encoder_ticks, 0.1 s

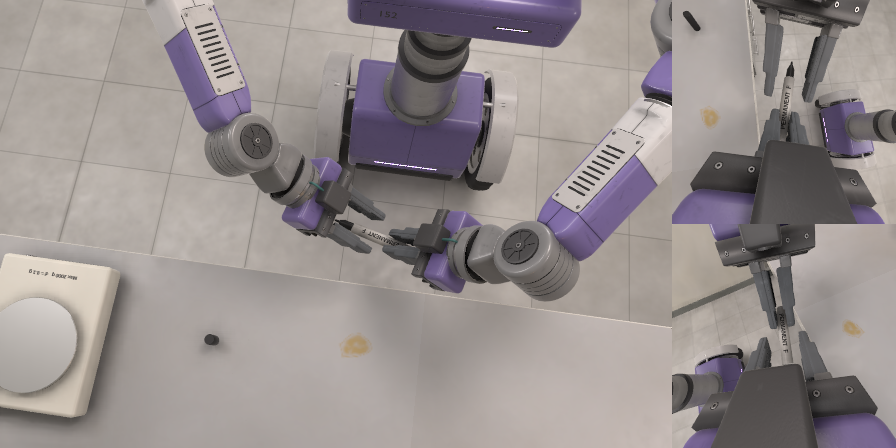R joints 43 54 47 94 -9 37 -84, 540 -109 115, 20 74 -64, 97 -26 0, 42. L joints 5 68 32 60 -11 63 -89, 554 -62 110, -18 -61 -77, -96 28 0, 15. Torso joints 205. Camera 732 -129 850, -26 -3 -97, -14 99 0
2542,2668,2581,3113,1941,2471,1096,42,2110,2827,2412,2734,1918,2764,1040,15,205

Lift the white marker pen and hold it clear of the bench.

2557,2648,2591,3109,1951,2488,1099,42,2109,2827,2412,2734,1918,2764,1040,0,205
